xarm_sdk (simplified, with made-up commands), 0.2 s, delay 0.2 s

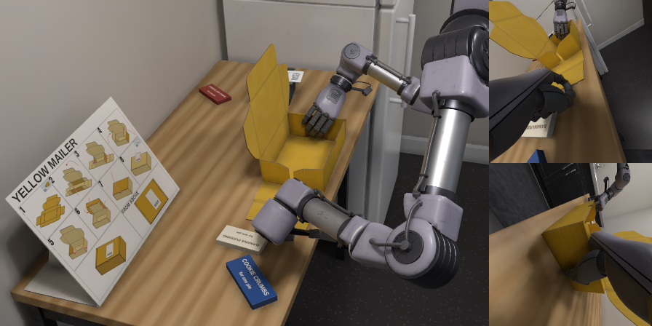R 508 -107 872, 49 22 -85, -35 94 4, 4, tips 15 45 123, 22 65 123, 5 63 126, -12 63 121, -32 64 109. L 341 336 853, 7 -12 -99, -53 84 -14, 0, tips 33 -78 94, 26 -101 124, 5 -40 64, -11 -37 59, -27 -36 54. Base. Camera -236 1206 1809, 50 -65 -57, -82 -57 -7
right.set_servo_cartesian([508.2, -106.8, 871.5, 177.4, 32.2, -160.8])
right.set_gripper_position(32)
right.move_thumb(14.7, 45.3, 123.0)
right.move_index(22.1, 65.0, 123.1)
right.move_middle(5.0, 62.9, 126.2)
right.move_ring(-12.3, 63.4, 120.6)
right.move_little(-31.7, 64.1, 109.0)
left.set_servo_cartesian([341.0, 336.5, 853.1, -172.1, 0.0, -147.9])
left.set_gripper_position(0)
left.move_thumb(32.6, -78.1, 94.4)
left.move_index(25.5, -101.2, 123.9)
left.move_middle(5.0, -40.3, 64.1)
left.move_ring(-11.2, -37.2, 58.5)
left.move_little(-26.9, -36.4, 54.4)
base.move(0.0, 0.0, 0.0)

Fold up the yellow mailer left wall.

right.set_servo_cartesian([505.2, -104.4, 862.8, 177.7, 33.6, -160.6])
right.set_gripper_position(0)
right.move_thumb(19.8, 74.8, 106.6)
right.move_index(22.2, 61.3, 122.3)
right.move_middle(5.0, 48.9, 120.8)
right.move_ring(-12.4, 61.5, 120.3)
right.move_little(-32.1, 63.6, 108.6)
left.set_servo_cartesian([336.9, 329.2, 872.9, -170.8, -0.8, -145.6])
left.move_thumb(32.9, -77.6, 95.0)
left.move_index(26.5, -112.6, 121.1)
left.move_middle(5.0, -40.4, 64.0)
left.move_ring(-11.1, -37.2, 58.4)
left.move_little(-26.6, -36.5, 54.3)
base.move(-0.1, -0.2, 0.0)
